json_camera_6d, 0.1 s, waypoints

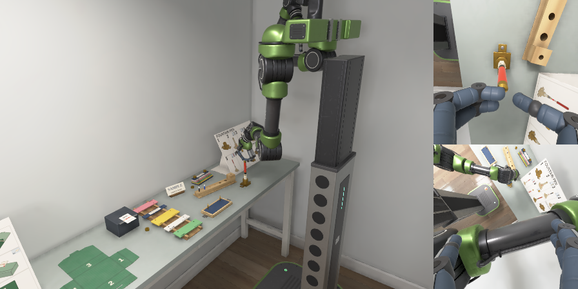R 404 -518 1636, -10 93 35, -39 -36 85, 126, tips 0 -75 146, 12 74 147, -12 74 147. L 176 101 1873, 5 91 41, -76 -24 61, 13, tips 0 18 130, 12 -9 122, -12 -15 130. Base. Camera 1723, -3 -94 -35
{"right": {"position": [0.404, -0.518, 1.636], "rotation": [-0.916, 0.052, -0.397, -0.388, -0.360, 0.848], "gripper": 0.126, "thumb": [0.000, -0.075, 0.146], "index": [0.012, 0.074, 0.147], "middle": [-0.012, 0.074, 0.147]}, "left": {"position": [0.176, 0.101, 1.873], "rotation": [-0.652, 0.339, -0.678, -0.757, -0.237, 0.610], "gripper": 0.013, "thumb": [0.000, 0.018, 0.130], "index": [0.012, -0.009, 0.122], "middle": [-0.012, -0.015, 0.130]}, "base": [0.000, 0.000, 0.000]}

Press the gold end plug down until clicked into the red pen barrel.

{"right": {"position": [0.403, -0.518, 1.637], "rotation": [-0.916, 0.053, -0.397, -0.388, -0.359, 0.849], "gripper": 0.126, "thumb": [0.000, -0.075, 0.146], "index": [0.012, 0.074, 0.147], "middle": [-0.012, 0.074, 0.147]}, "left": {"position": [0.176, 0.125, 1.876], "rotation": [-0.652, 0.331, -0.682, -0.757, -0.222, 0.615], "gripper": 0.017, "thumb": [0.000, 0.018, 0.129], "index": [0.012, -0.018, 0.132], "middle": [-0.012, -0.016, 0.130]}, "base": [0.000, 0.000, 0.000]}
